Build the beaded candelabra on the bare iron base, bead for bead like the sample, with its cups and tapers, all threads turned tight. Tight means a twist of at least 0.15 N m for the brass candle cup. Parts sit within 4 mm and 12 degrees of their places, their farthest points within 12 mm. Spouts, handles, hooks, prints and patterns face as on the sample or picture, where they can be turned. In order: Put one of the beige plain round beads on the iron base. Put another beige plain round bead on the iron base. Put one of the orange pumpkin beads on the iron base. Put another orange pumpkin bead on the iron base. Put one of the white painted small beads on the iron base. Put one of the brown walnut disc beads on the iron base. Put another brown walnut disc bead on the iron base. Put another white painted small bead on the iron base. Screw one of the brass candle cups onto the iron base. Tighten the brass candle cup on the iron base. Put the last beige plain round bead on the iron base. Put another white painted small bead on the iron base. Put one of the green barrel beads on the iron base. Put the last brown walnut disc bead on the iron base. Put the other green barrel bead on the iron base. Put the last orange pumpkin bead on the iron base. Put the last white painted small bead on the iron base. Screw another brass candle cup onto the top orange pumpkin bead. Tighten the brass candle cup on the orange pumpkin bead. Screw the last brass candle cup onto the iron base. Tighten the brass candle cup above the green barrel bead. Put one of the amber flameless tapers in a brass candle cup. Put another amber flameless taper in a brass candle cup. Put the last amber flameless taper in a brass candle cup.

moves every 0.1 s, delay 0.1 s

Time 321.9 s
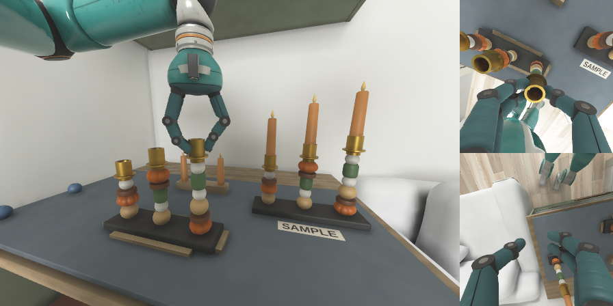C511 R562487267500600500409500541034t500474646i512525647m488525647e600433203 L482508321499600500600501494019t500518644i512481646m488483646e409458331 E546511

L500499500500551499500
L500499500500551499500
L500499500500552500500
L500499500500552500500
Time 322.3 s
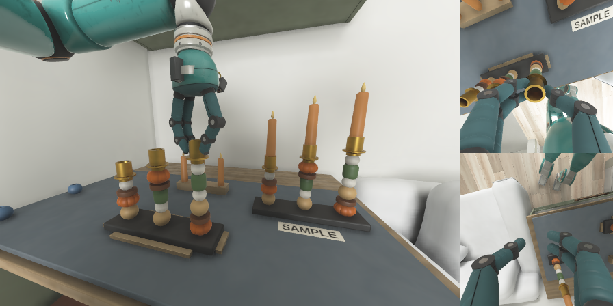C511 R562487267500600499409500541034t500474646i512525647m488525647e600433203 L482509320499600500568501427019t500518644i512481646m488483646e409458331 E546511

L500499500500551500500
L500499500499551500500
L500499501499548500500
L500499501500540499500
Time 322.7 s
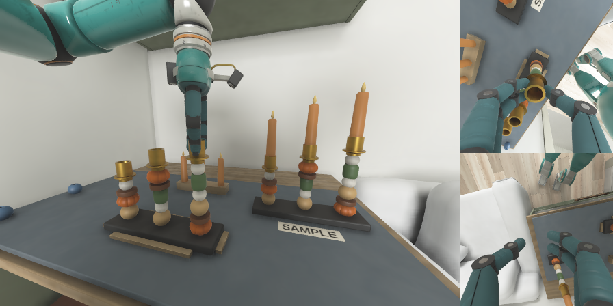C511 R562487267500600499409500541034t500474646i512525647m488525647e600433203 L482509320499600500501500400019t500518644i512481646m488483646e409460331 E546511

L501499500500533499500
L501499500500531500500e500499500
L501499500499531500500
L501499500499531500500
